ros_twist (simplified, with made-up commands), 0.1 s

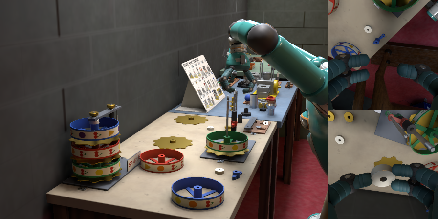R 501 -54 255, 22 17 -96, -40 91 7, 23, tips 0 -22 129, 12 19 130, -12 17 131. L 396 202 265, -10 35 -93, -82 -56 -13, 36, tips 0 27 130, 12 -26 131, -12 -26 131. Base. Camera 82 1750 597, 35 -90 -24, -93 -36 -1

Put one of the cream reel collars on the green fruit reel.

right_twist: {linear: {x: -0.002, y: 0.235, z: 0.048}, angular: {x: -0.01, y: 0.01, z: 0.33}}
right_gripper: {position: 0.009}
right_thumb: {thumb_x: 0.000, thumb_y: 0.000, thumb_z: 0.000}
right_index: {index_x: 0.000, index_y: 0.000, index_z: 0.000}
right_middle: {middle_x: 0.000, middle_y: 0.000, middle_z: 0.000}
left_twist: {linear: {x: -0.037, y: 0.143, z: -0.038}, angular: {x: -0.01, y: 0.00, z: 1.43}}
left_gripper: {position: 0.036}
left_thumb: {thumb_x: 0.000, thumb_y: 0.000, thumb_z: 0.000}
left_index: {index_x: 0.000, index_y: 0.000, index_z: 0.000}
left_middle: {middle_x: 0.000, middle_y: 0.000, middle_z: 0.000}
cmd_vel: {linear: {x: 0.000, y: 0.000}, angular: {z: 0.00}}
